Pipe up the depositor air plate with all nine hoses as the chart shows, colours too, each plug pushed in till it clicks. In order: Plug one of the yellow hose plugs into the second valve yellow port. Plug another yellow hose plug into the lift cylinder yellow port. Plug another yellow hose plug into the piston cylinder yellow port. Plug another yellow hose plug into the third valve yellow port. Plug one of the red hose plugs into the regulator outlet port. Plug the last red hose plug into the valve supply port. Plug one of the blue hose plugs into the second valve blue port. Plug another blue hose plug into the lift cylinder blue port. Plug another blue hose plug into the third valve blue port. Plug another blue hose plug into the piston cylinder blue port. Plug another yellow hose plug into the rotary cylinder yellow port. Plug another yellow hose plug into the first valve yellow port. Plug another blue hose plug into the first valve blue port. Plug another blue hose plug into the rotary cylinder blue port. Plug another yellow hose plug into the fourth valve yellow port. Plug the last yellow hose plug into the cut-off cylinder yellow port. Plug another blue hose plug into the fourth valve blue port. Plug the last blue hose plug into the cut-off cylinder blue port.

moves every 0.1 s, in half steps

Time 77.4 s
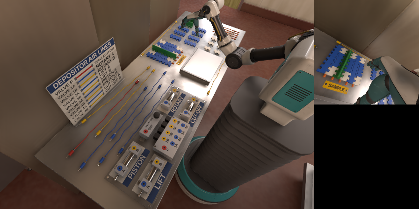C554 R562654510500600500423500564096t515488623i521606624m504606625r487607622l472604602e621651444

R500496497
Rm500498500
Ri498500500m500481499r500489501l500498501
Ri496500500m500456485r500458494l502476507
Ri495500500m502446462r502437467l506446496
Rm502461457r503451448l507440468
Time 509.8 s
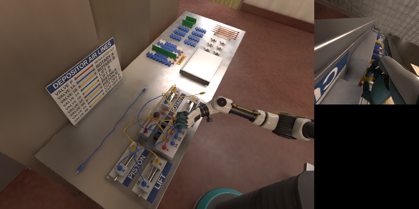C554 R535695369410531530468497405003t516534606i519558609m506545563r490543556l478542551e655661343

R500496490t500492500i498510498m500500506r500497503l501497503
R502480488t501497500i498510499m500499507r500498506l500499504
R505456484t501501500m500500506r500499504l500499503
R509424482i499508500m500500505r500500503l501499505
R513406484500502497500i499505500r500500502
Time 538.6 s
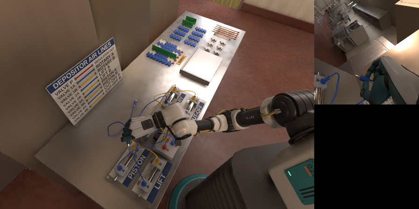C554 R481663327435576497434442452003t518534606i519557608m507545564r490543557l478542551e599671356

B475459476
B475459476
B475460476
B476461477
B478463479
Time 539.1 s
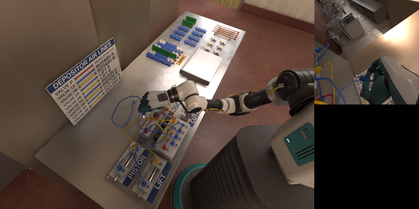C554 R496663361435576503430442458003t518534606i519557608m507545564r490543557l478542551e615671379

B479465480
R498498497 B481469481
B483473483
B486477486
B489481489
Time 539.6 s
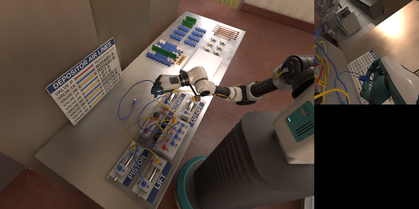C554 R508663385436576507428442463003t518534606i519557608m507545564r490543557l478542551e628672395

B492486492
R496500495502500499500 B495491495
hold
R496498495
hold
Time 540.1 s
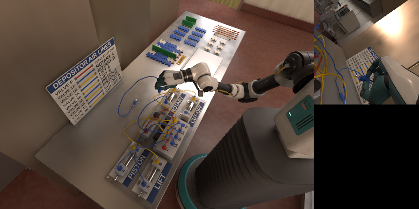C554 R512663391436576508427442464003t518534606i519557608m507545564r490543557l478542551e632672399

hold
R501498502
hold
hold
hold
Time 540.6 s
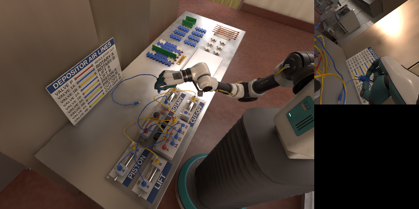C554 R511663391436576508427443464003t518534606i519557608m507545564r490543557l478542551e632671400

hold
hold
hold
hold
R492500473511488504500
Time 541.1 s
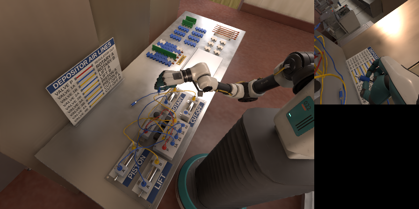C554 R511663391436576508427443464003t518534606i519557608m507545564r490543557l478542551e632671400

R487502447521476511500
R511502426535464519500
R545502420540458522500t501505498l501500500
R571502425544454524500t502506498i501494497m500500499
R576502431544452524500t502507497i501493496r500500499
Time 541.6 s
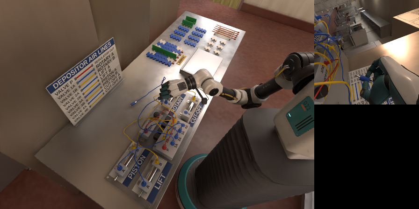C554 R516664376424565508448448432003t518534606i519557608m507545564r490543557l478542551e637674392

R576504439546452523500t501508497i501492496
R576510444546452523500t500509496i501491495
R579516455546450523500t501510496
R582522462546450523500i502491495
R584542471544452521500
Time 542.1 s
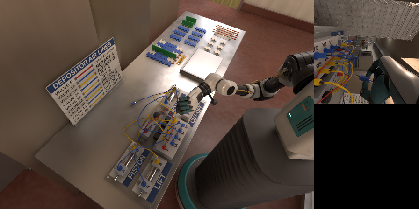C554 R534666365412547497489473404002t519534607i518557608m507545563r490543556l478542551e653668403

R576562477541454521500
R552578485533462517500
R524582492524472512500
R506574495
R499556496506494501500
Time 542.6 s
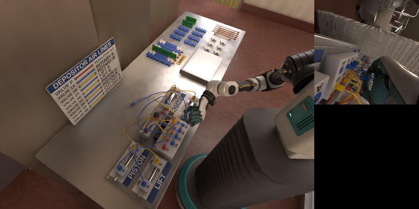C554 R545682361409538484516498401002t519534607i519557608m507545563r490543556l478542551e660661411

R500530497
Rt500506497i501493496
Rt500504498i501495498
hold
Ri500495498
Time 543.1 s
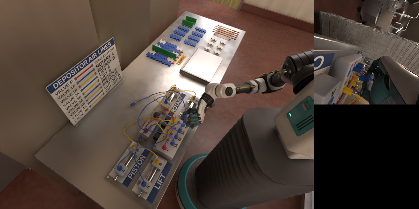C554 R545686361409538484517498401003t519533607i519557608m507545563r490543556l478542551e661662409

R498498497i500495497
hold
R495500496
hold
R495500496
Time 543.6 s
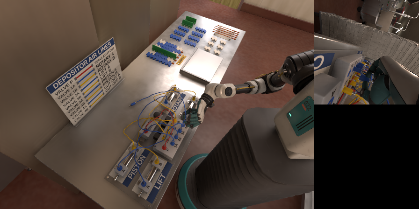C554 R545687361409538484517498401003t519533607i518557608m507545563r490543556l478542551e660662408

hold
hold
hold
R502504499506500501500
R502510499508500501500
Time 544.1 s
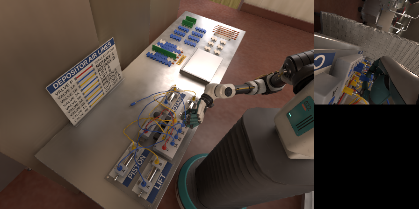C554 R545687361409538484517500401003t519533607i518557608m507545563r490543556l478542551e661663407

R502514499
R500514497
R499514498
R499512498
R499510498
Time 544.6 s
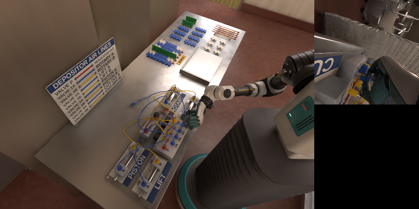C554 R545691361409538485517502401003t519533607i518557608m507545563r490543556l478542551e661664405

R498508497
hold
hold
hold
R499506498t500507497i501493496m500500501r500500501
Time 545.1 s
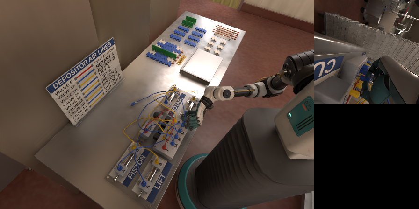C554 R545692361409538485517502401003t518533607i518557608m507545563r490543556l478542551e661665404

R499514498499500498500t501512494i503488493m500499502r500499501l500499501
R498520504496500498500t502519489i504483488
R496522508492500496500t504522487i505480486m499500500
R494518505493500498500t504524485i505478484m500501499r500501499l500501499
R493518500495500496500t504523486
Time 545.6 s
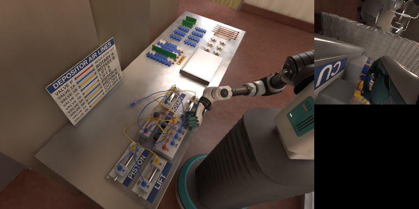C554 R545694362409538483517497401001t517536605i518557608m506545564r490542557l478541552e660664406

R499516496m500500499
R504516495499500498500
R507516499
R506510505
R503510508t504523485
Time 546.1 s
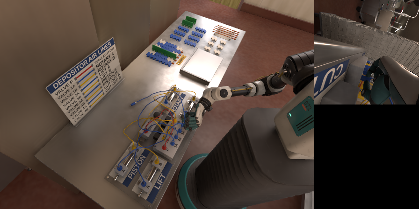C554 R545695362409538483517496402000t516536606i518558608m506545563r490543556l478542551e661664406

R498512507
R497514502
R497518500
R500520500
R501520502502498499500
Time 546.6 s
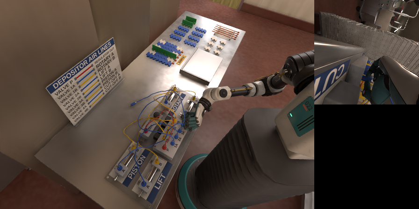C554 R545696362409538483517495402000t514537605i518558608m506545563r490543556l478542551e660664406

R500510497507498499500
R499502496510500500500
R499498496510500500500
hold
hold
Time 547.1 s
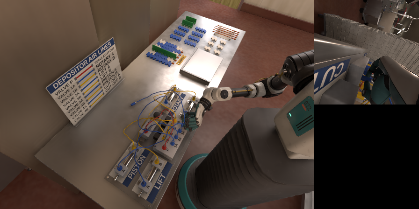C554 R545695361409539484517500402000t515536606i518558608m506545563r490543556l478542551e661665404

hold
R499498498
R499494498
hold
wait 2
R499498498t502512493i502487492
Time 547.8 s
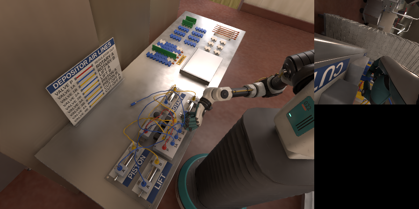C554 R545695361409539484517500402000t516536606i519558608m506545563r490543556l478542551e661665404

R499500498t499500500i500499500
Rt499498500i497501500
Rt499496501i495503499
Rt500493501i498508498m500499503r500499502l500499501
R500498497t501492501i498508498m500500506r500500504l501498505
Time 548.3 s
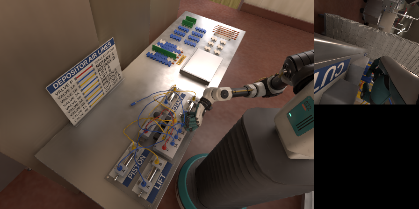C554 R545695362409539484517500402010t516529607i518564608m506544565r490543557l478541552e661665404

R516488501t501497499i499504499m500500506r500499504l500499503
R529472505t501500499m500500506l501498503
R525442519499500498500i500499500m500499505r500497504l501498503
R506416528496504498500t501501500r500498504
R482404532487514493500i500499500m500500502r500499504
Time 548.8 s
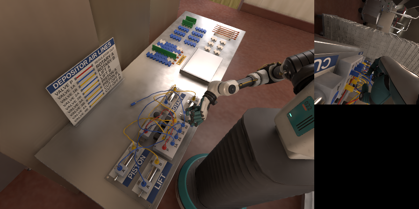C554 R549684366409540485516499401012t517528606i517566607m506543573r490540564l479538557e663654419

R465406527476524488500l500500502
R450408523466534486500
R437412523461542482500m500500501
R426422525457548480500l500501501
R419436522454550480500
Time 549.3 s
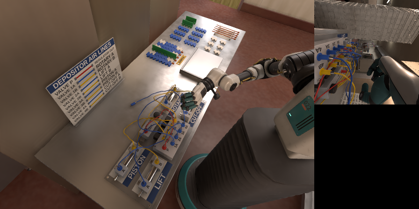C554 R536665373414550498484470406011t518528606i517566607m506543574r490540566l479539559e656651425

R414450523453550478500
R413460524453550478500
R415468528454550477500
R418476531454552477500
R420484534453552475500
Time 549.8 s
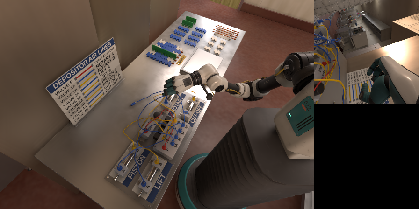C554 R517657381426567509444446437011t518528606i517566607m506543574r490540566l478539560e639671401

R423492537453552475500
R425500540454550477500
R427510539454550477500
R428520538454550477500
R430528537453552475500
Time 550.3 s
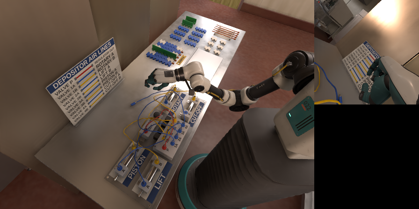C554 R501660390444582506418445486011t518528606i517566607m506543574r490540566l478539560e617674387

R434536536454550477500
R436544534454550477500
R437552536454550477500
R438560538453550475500
R450570536454550477500
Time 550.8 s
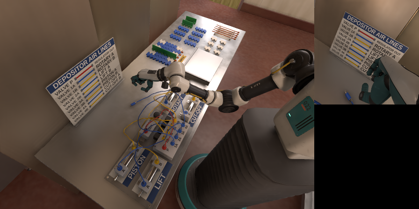C554 R487671398459591494413463533011t518528606i517566607m506543574r490540566l478539560e600670381

R468586534454550477500
R488598527457548477500
R502604516461544479500
R506600508468534484500
R506586501479522489500
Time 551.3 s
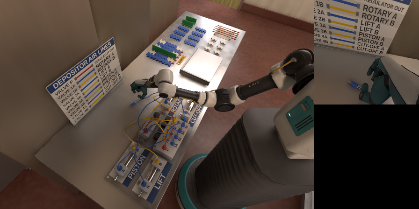C554 R484696404469591474430497571011t518528606i517566607m506543574r490540566l478539560e594666381

R503562500491512495500
R503530498
R503508498
R503496498500500500500
hold
hold
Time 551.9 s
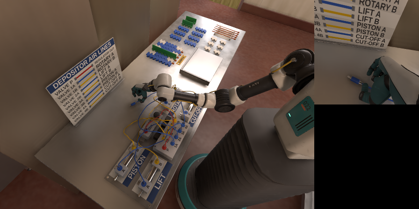C554 R484702404470591472433500574011t518528606i517566607m506543574r490540566l478539560e594667380

hold
hold
hold
R504494499
hold
hold
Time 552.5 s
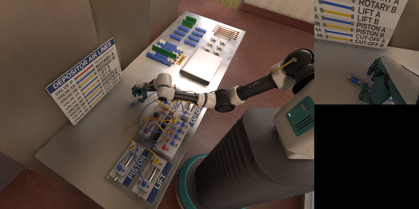C554 R485702404470591473433500574011t518528606i517566607m506543574r490540566l478539560e594667380

hold
R485514481500508500500
R469530466500514500500
R471544462500512500500
R487540480
R504526495
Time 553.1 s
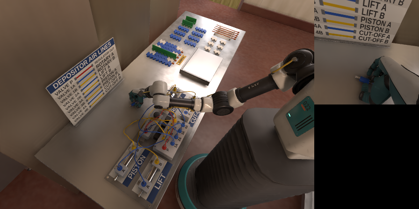C554 R480709399468591475438500578011t518528606i517566607m506543574r490540566l478539560e590665374

R504508499500502500500
hold
Ri500500501
Rt499499501
R503502498500500500500t499504501i500496501
hold
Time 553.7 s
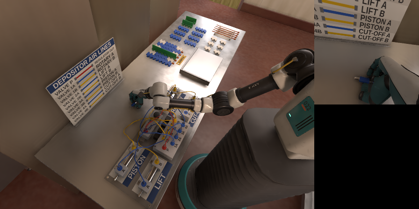C554 R480710399468591475438500579011t518529606i518565607m506543574r490540566l478539560e590665374

Rt499504500i500495500
Ri501495500
R503504498t500502500i501495500
Rt500498500i501495500
Rt500501499i500498499m500500499l500500499
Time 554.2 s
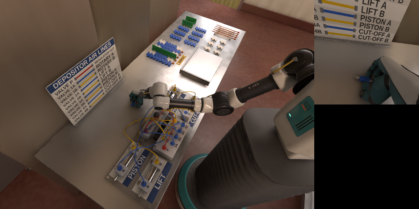C554 R480710399468591475438500579004t518532606i519558608m506543574r490540566l478539560e590665374

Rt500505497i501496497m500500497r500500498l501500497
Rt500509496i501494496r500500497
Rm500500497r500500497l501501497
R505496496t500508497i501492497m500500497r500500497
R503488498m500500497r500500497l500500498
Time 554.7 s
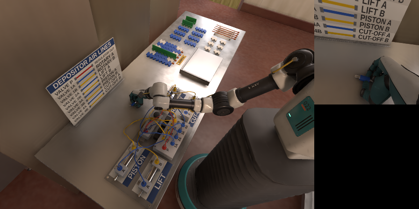C554 R480710399468591475438500579002t518534605i519558607m506543570r490540562l479540556e590665374

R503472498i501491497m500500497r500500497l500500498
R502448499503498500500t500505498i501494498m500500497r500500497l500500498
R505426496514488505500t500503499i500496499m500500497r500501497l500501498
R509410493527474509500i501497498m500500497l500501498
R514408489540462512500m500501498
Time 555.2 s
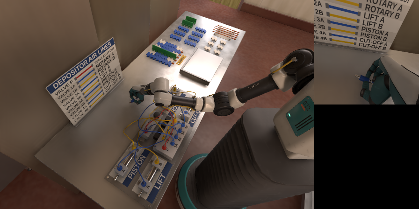C554 R481699399467592480433492574002t518534606i518558608m506544565r491541558l479541552e592666374

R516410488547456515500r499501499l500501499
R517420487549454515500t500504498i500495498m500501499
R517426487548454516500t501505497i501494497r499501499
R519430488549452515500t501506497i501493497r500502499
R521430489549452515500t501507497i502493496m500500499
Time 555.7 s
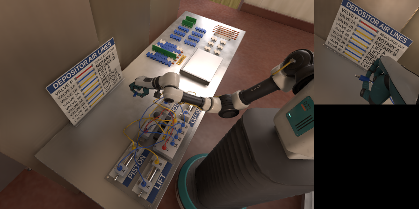C554 R484680397459591503415461536002t518534606i519557608m506545563r490542556l478542551e599670374

R523428487549454515500t500508496i501492495
R527426486548454516500t500507497i501493496l500500499
R532422486547456515500t500506497i501494497
R538422483541460514500t500505498i501495498
R533436484530470510500t500506497i501494497
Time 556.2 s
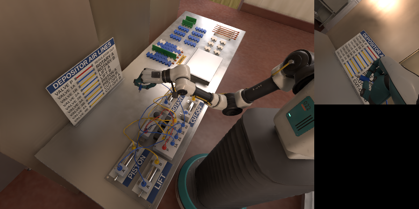C554 R490663395445581519417447486002t518534606i519557608m506545563r490543556l478542551e606672380

R520462490516482505500t500507497i501493496
Rt501508496i502492495
Rt501505498i501495497
R500498497t500503498i500497498
Ri500497498
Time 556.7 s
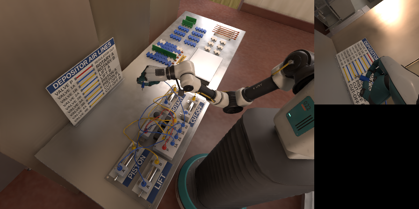C554 R492658394442579521419446476002t518534606i518557608m506545563r490543556l478542551e607672382

Rm500500501l501500501
Rt500503499
hold
hold
hold
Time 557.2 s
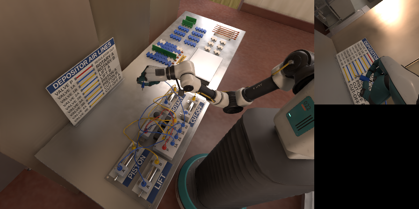C554 R492658394442579521419446476002t518534606i518558608m506545564r490543556l478542551e607672382

B493500500
B478500500
B463499500
B454499499
B452499499
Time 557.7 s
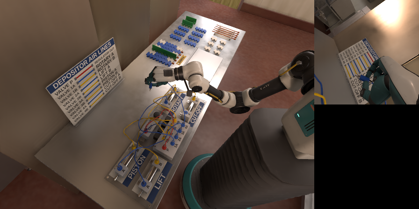C554 R505658394442579521419446476002t518534606i518558608m506545564r490543556l478542551e621673383

B461499500
B477499500
hold
hold
hold
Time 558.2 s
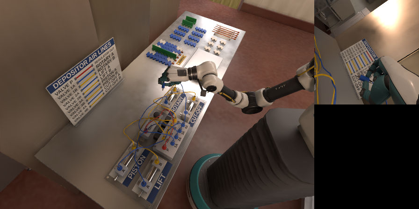C554 R515659395442579521419446476002t518534606i518558608m506545564r490543556l478542551e630672382

hold
hold
hold
hold
hold
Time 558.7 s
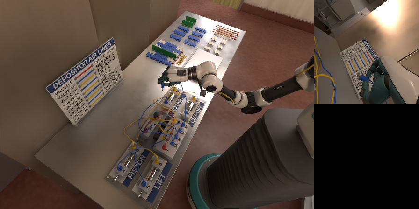C554 R516658395442578521419446476002t518534606i518558608m506545564r490543556l478542551e631672383

hold
hold
hold
hold
R539496482515486506500
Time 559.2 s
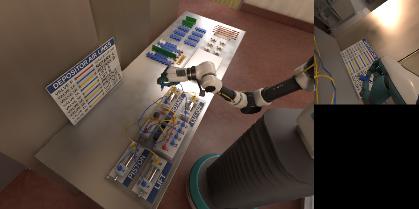C554 R515658395442579521419446476002t518534606i518558608m506545564r490543556l478542551e631672383

R575498470530472510500
R601502460545458513500
R597500462549454515500t501504498i501495498
R591504465553450517500t501505497
R584508468553448517500t500506497i501494497m500500499
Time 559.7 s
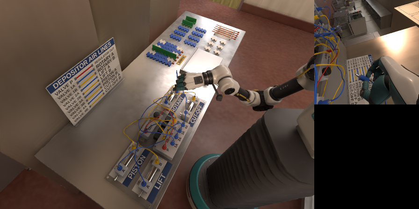C554 R534658388428564525437453438002t519534606i519558608m506545564r490543556l478542551e653675391

R578518467553448517500t500507496i501493496
R571532470552448515500t500508497i501492496
R557556476552450515500t501508496
R542578485552450515500t501509496i502491496
R522592493544456514500
